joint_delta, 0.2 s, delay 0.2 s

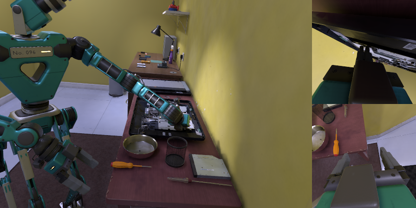R joints 82 30 -108 86 -112 21 -155, 581 -27 86, 48 57 -67, 72 -69 -6, 94. L joints 53 33 -49 46 6 -97 -58, 524 539 51, -16 77 -61, -91 -35 -21, 5. Torso joints 132. Camera 1057 -265 549, -63 68 -38, 71 70 8

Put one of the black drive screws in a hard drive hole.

L500498500495499503501501
